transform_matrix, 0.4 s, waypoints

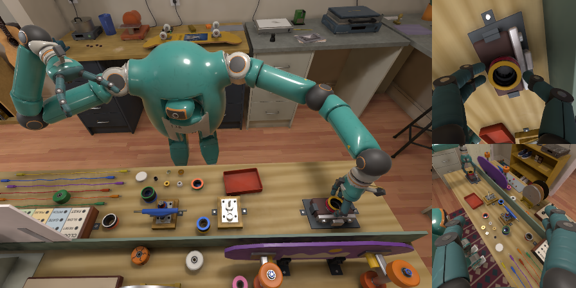R 278 -239 1214, 61 59 -53, 74 -67 10, 126, tips 0 -75 146, 12 74 147, -12 74 147. L 543 499 874, 0 1 -100, 88 -48 -1, 61, tips 0 40 145, 12 -38 147, -12 -38 147. Base. Camera 808 72 1543, -67 5 -74, 12 99 -4
right matrix: 0.295 0.736 0.609 0.278 0.456 -0.668 0.588 -0.239 0.840 0.104 -0.533 1.214; gripper: 0.126; thumb: 0.000 -0.075 0.146; index: 0.012 0.074 0.147; middle: -0.012 0.074 0.147
left matrix: 0.478 0.878 -0.003 0.543 0.878 -0.478 0.007 0.499 0.005 -0.006 -1.000 0.874; gripper: 0.061; thumb: 0.000 0.040 0.145; index: 0.012 -0.038 0.147; middle: -0.012 -0.038 0.147
base: 0.000 0.000 0.000

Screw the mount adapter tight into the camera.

left matrix: 0.384 0.924 -0.003 0.544 0.924 -0.384 0.007 0.498 0.005 -0.006 -1.000 0.874; gripper: 0.060; thumb: 0.000 0.038 0.146; index: 0.012 -0.036 0.147; middle: -0.012 -0.036 0.147
